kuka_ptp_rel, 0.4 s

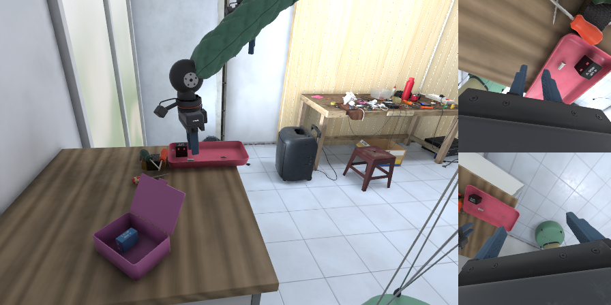R joints 101 12 -113 74 -74 73 -122, 903 70 335, 0 0 -100, 0 -100 0, 110. L joints 95 -18 131 83 79 55 -2, 832 418 92, -4 -5 -100, 85 -52 0, 28. Torso joints 942. Camera 351 924 434, 51 -73 -45, -81 -59 4

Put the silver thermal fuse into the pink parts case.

R: PTP_REL {A1 -0.05, A2 -0.07, A3 0.00, A4 -0.13, A5 0.01, A6 0.02, A7 -0.07}
L: PTP_REL {A1 3.39, A2 -4.50, A3 7.10, A4 2.70, A5 -3.62, A6 -4.45, A7 -3.24}
